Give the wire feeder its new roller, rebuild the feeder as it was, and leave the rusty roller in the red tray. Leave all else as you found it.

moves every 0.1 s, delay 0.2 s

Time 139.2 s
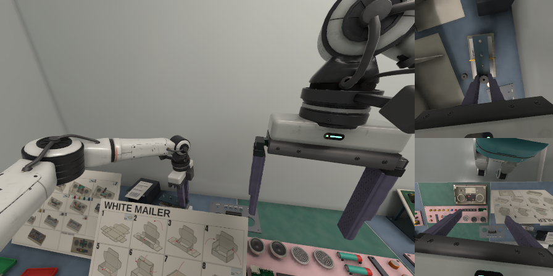C523 R535553295500600500404500530128e596498253 L473619367500600500545500589025e419537317

L500500500500552500500
L500500500500552500500e502499501
L500500500500552500500
L500500500500552500500
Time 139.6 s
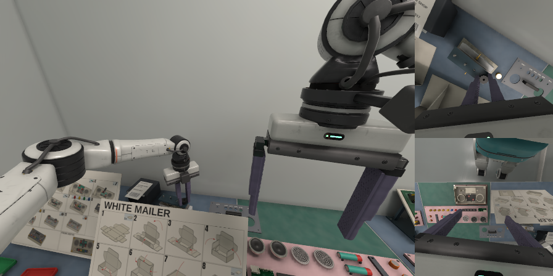C523 R535553295500600500404500530128e596498253 L473619367500600500595500530025e419538317

L500500500500552500500
L500500500500552500500
L500500500500552500500
L500500500500552500500
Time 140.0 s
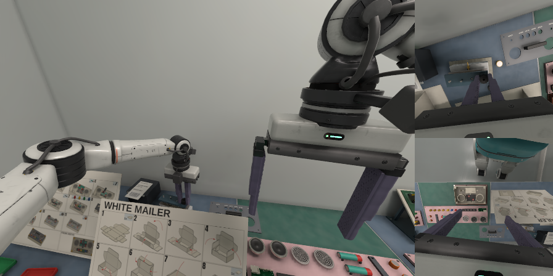C523 R535553295500600500404500530128e596498253 L473619367500600500588500453025e419539317

L500500500500552500500
L500500500500552500500
L500500500500552500500e499499499
L500500500500552500500
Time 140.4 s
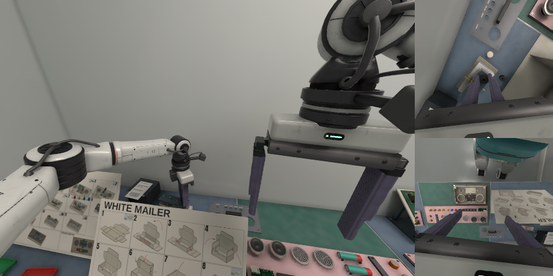C523 R535553295500600500404500530128e596498253 L473619367500600500528500404025e419540317

L500500500500552500500
L500500500500552500500
L500500500500552500500
L500500500500552500500
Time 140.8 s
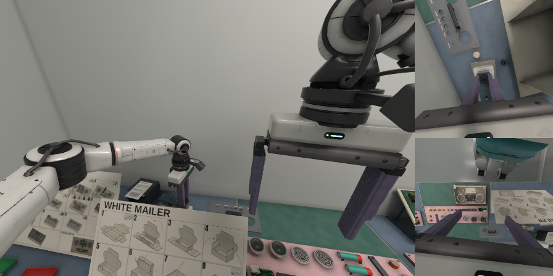C523 R535553295500600500404500530128e596498253 L473619367500600500451500413025e419540317

L500500500500552500500
L500500500500552500500e500500500
L500500500500552500500
L500500500500552500500
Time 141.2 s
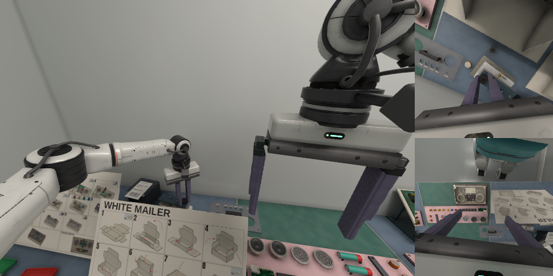C523 R535553295500600500404500530128e596498253 L473619367500600500404500473025e418541317

L500500500500552500500
L500500500500548500510
L500500500500530500507
L500500500500507500500
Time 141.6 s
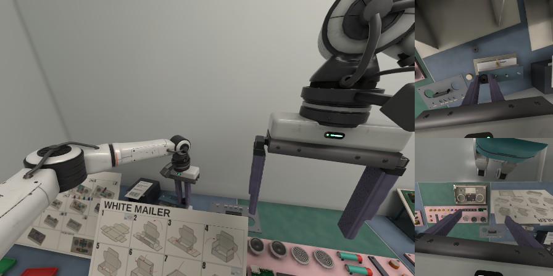C523 R535553295500600500404500530128e596498253 L473619367500600500412500548025e418542317

L500500500500480500500e501495500
L500500500500458500500
L501500500500449500500
L500500500500448500500
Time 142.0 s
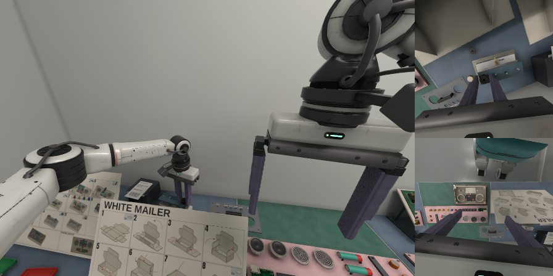C523 R535553295500600500404500529128e596498253 L473619367500600500404500526032e418541317

L500500500500449500500
L500500500500449499500
L500500500500448499500
L500500500500448500500
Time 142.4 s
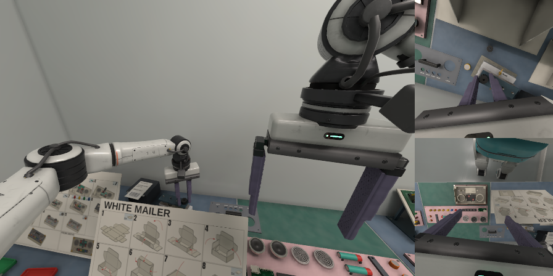C523 R535553295500600500404500530128e596498253 L473619367500600500413500450032e418541317

L500500500500448500500
L500500500500449500500e501494500
L500500500500449500500
L500499500500448500500
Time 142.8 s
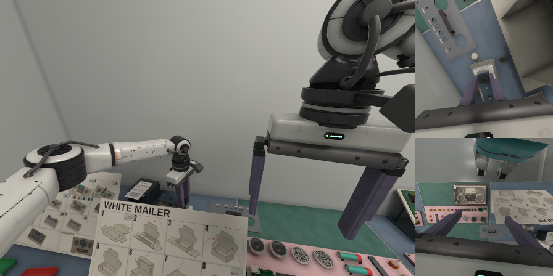C523 R535553295500600500404500530128e596498253 L473620367500600500474500403032e419540317

L500500500500448500500
L500500500500448500500
L500500500500449500500
L500500500500449500500
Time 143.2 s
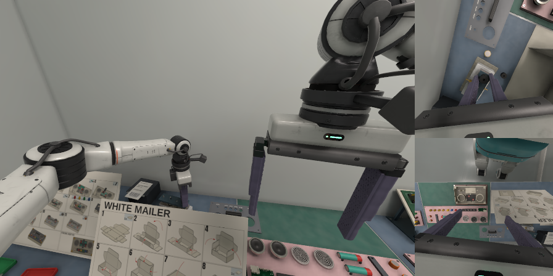C523 R535553295500600500404500530128e596498253 L473620367500600500551500414032e419540317

L500500500500448500500
L500500500500448500500
L500500500500448500500e501495500
L500500500501449500500
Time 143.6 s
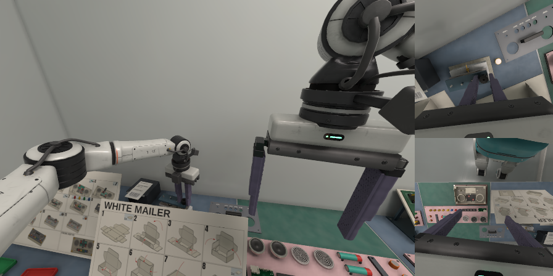C523 R535553295500600500404500530128e596498253 L473620367500600500597500476032e419539317

L500500500500449500500
L499500500500448500500
L500500500500448500500
L500500500500449500500
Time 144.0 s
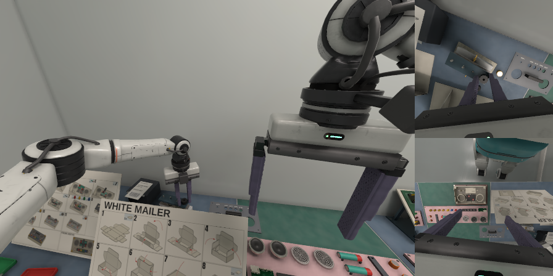C523 R535553295500600500404500530128e596498253 L473620367500600500586500552032e419538317

L500500500500449500500
L500500500500452500468
L500500500500470500500
L500500500500489500500
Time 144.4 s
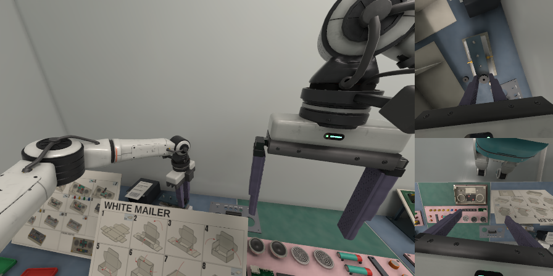C523 R535553295500600500404500530128e596498253 L473620367500600500526500597032e419537317

hold
hold
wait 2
L500500500499522500500e502497500
L500500500499544500500
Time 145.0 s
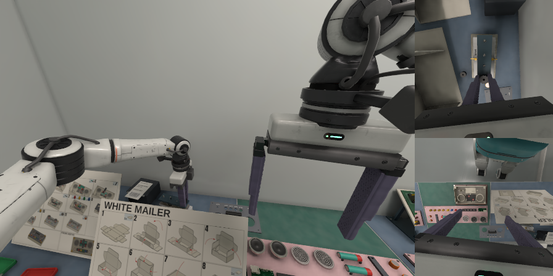C523 R535553295500600500404500530128e596498253 L473620367500600501516499599023e419537317

L500500500500552501500
L500500500500552501500
L500500500500552500500
L500500500500552500500
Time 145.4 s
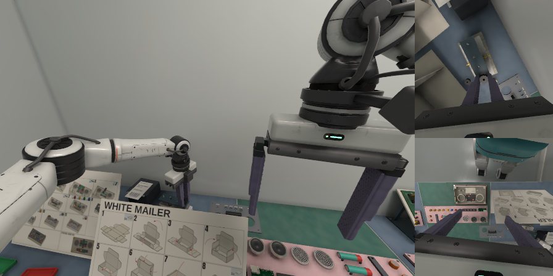C523 R535553295500600500404500530128e596498253 L473620367500600500571500570023e419537317

L500500500500552500500
L500500500500551500500
L500500500500551500500
L500500500500552500500
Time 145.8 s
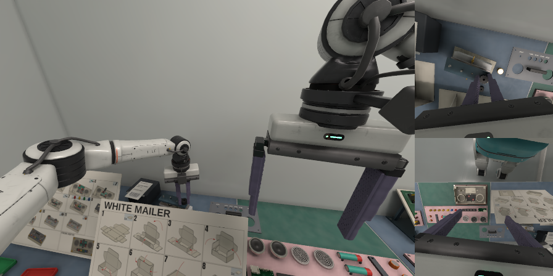C523 R535553295500600500404500530128e596498253 L473620367500600500600500499023e419539317

L500500500500552500500
L500500500500552500500e499499499
L500500500500552500500
L500500500500552500500
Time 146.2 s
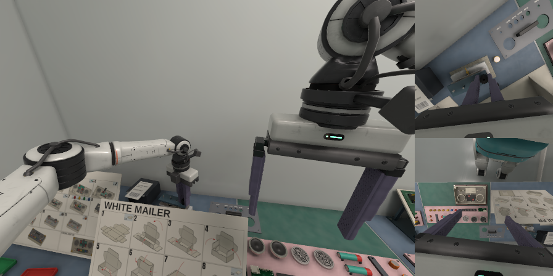C523 R535553295500600500404500530128e596498253 L473620367500600500569500428023e419540317

L500500500500552500500
L500500500500552500500
L500500500500552500500
L500500500500552500500
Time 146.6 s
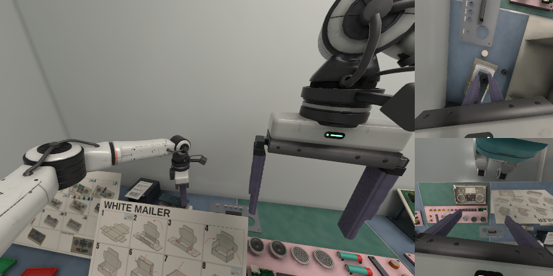C523 R535553295500600500404500530128e596498253 L473619367500600500497500400023e419540317

L500500500500552500500e499498499
L500500500500552500500
L500500500500552500500
L500500500500551500500
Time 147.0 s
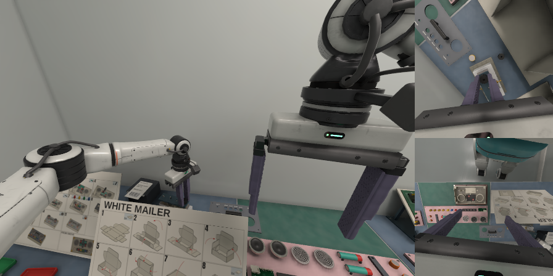C523 R535553295500600500404500529128e596498253 L473619367500600500427500432023e419541317

L500500500500551500500
L500500500500552500500
L500500500500552500500
L500500500500548500510
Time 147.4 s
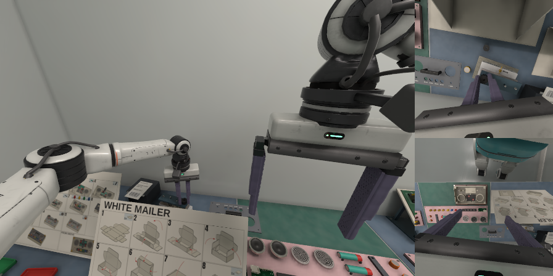C523 R535553295500600500404500530128e596498253 L473620367500600500400500504023e418542317

L500500500500530500509
L500500500500507500500
L500500500500480500500e501495500
L500500500500459500500
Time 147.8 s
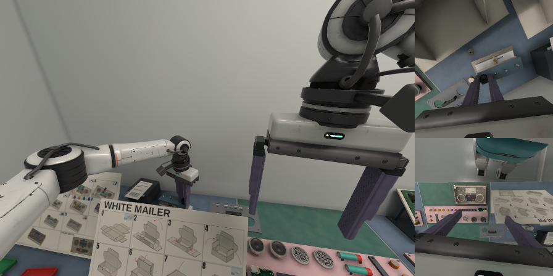C523 R535553295500600500404500530128e596498253 L473620367500600500417500556027e418542317

L501499500500450500500
L500500500500449500500
L500500500500449500500
L500500500500449500500
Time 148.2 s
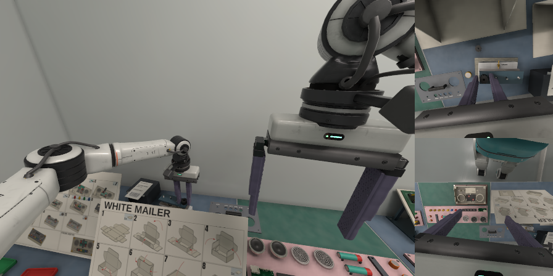C523 R535553295500600500404500530128e596498253 L473620367500600500400500499032e419541317

L500500500500449500500
L500500500500449500500
L500500500500449500500
L500500500500449500500e501496500
